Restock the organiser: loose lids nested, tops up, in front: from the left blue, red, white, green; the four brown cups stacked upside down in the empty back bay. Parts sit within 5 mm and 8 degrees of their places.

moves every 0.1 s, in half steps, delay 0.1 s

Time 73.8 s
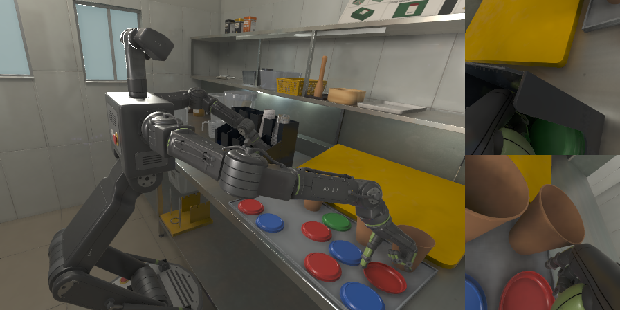C521 R604614373500599483600499498071t515488623i515604624m506544574r490540566l478539560e505552369 L543620535501598517401499513059t515505625i514405626m506456567r490458559l478460554e454545564

hold
L495516503
hold
L495512503t499495501
L495500503501500508500
L496492502
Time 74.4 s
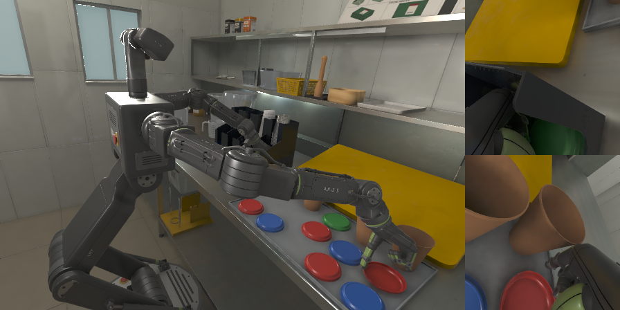C521 R604614373500599483600499498071t515488623i515604624m506544574r490540566l478539560e505552369 L543620535501598517401499514059t515505625i514405626m506456567r490458559l478460554e454545564

L497492500501500506500
hold
hold
L494496501
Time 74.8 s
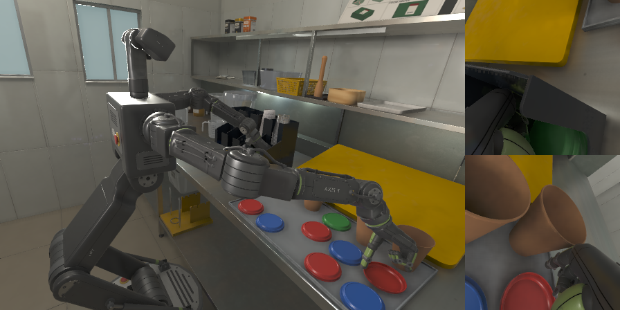C521 R604615373500599483600500498071t515488623i515604624m506544574r490540566l478539560e505552368 L543619535498598518401495514059t515505625i515405626m506456567r490458559l478460554e454544563

hold
hold
L496498502
L493500502
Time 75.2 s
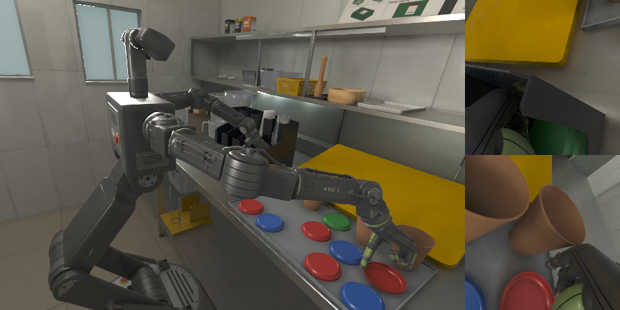C521 R604614373500599483600500498071t515488623i515604624m506544574r490540566l478539560e505552368 L543619535497598518401495514059t515505625i515405626m506456567r490458559l478460554e454544563

L490506502501500498500
L493510502
L493514502
L494514501
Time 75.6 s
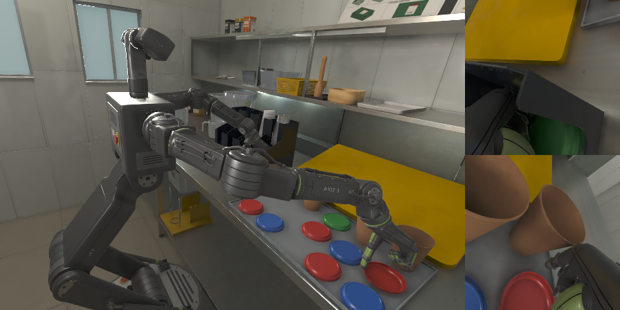C521 R604614373500599483600499498071t515488623i515604624m506544574r490540566l478539560e505552368 L542620535499598518401496514059t514504625i515404626m506456567r490458559l478460554e454544564

L493514502499500502500
Lt501496500
hold
hold
